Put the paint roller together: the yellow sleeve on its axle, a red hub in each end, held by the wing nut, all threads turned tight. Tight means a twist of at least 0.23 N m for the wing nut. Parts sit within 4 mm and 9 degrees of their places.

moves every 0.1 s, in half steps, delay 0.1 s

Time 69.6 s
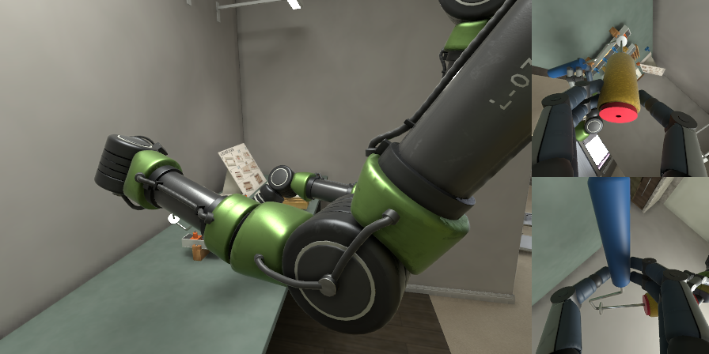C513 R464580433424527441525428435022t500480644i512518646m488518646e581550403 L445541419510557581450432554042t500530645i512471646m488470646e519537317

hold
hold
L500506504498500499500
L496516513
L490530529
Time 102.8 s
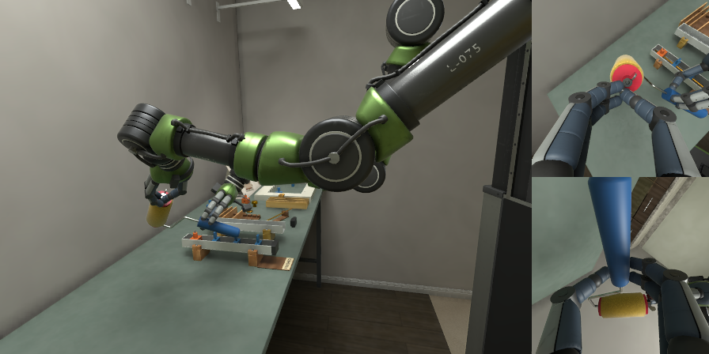C513 R457577452465541416545428447022t500479645i512518646m488517646e564547460 L434553431455572553589529536000t500508646i512496647m488496645e525516366

R498470528517474484500 L494484504442588563500
R496470527517474484500 L495484506444588564500
R494470526517474484500 L497486510444588564500
R493470523515474483500 L499486511444590564500
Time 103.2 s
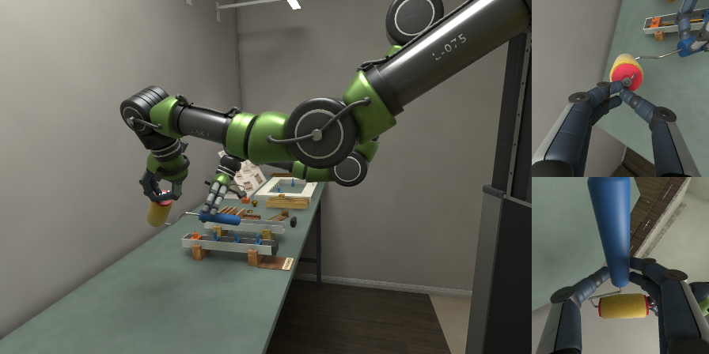C513 R456573457482551416545428447022t500479645i512518646m488517646e553543464 L433551432455572553576562480000t500508646i512495647m488496645e524511372

R489470522515474483500 L503486513444590564500
R488470521515474483500 L506488514444588564500
R486470520515474483500 L510492516443588566500
R484468519515474483500 L513494515443588566500
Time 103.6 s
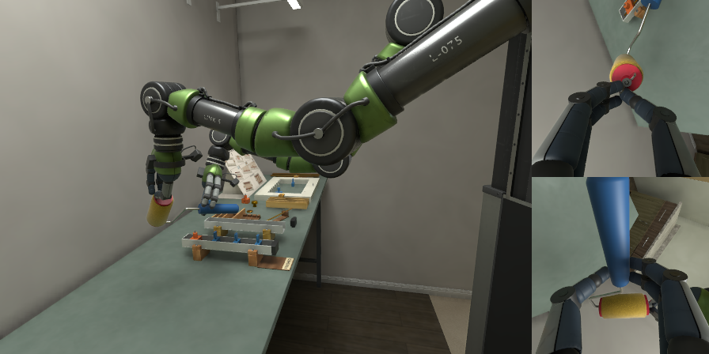C513 R455569461497558419545428447022t500479645i512518646m488517646e545538467 L432549434456572553536569437000t500508646i512496647m488496645e526513375

R482468518515474483500 L514494516443590566500i500505498m500501500
R481468515517474484500 L515496514445590567500
R480470514517474484500 L517498511445590567500
R480470514517474484500m500474487 L520500510445588567500
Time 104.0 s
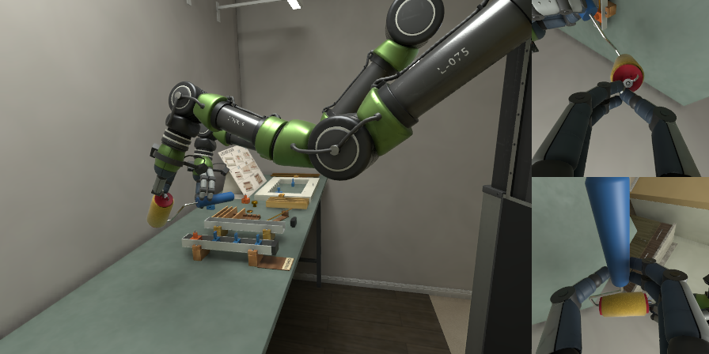C513 R452565465517565426546428447022t500479645i512518646m488517646e531528470 L434549437456573553468542415000t500508646i512496647m488496646e536522377

R479470512515476483500 L521502508445588567500
R478472509515476483500 L519504507449586564500i500504499
R484478505511482487500 L516504503462566550500t500499500i500501500
R489484504508488493500 L513502502474546534500t500501500i500499500m500499500
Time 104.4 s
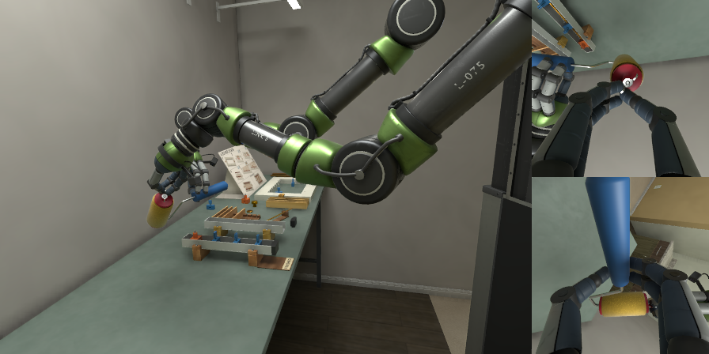C513 R449561468533568435545428448022t500479645i512518646m488517646e520517470 L436549438456573552423499436000t500508646i512496647m488496646e545531373

R496488500504492495500 L509500500485528522500t500502500i500498500m500497500
R497490501504494497500 L508500502489520517500t500503499i500497499m500496500
R497490501504494497500 L506498501491518513500t500504499i500495499m500495500
R498492499 L507500499492516512500t500512500i500486500m500488501
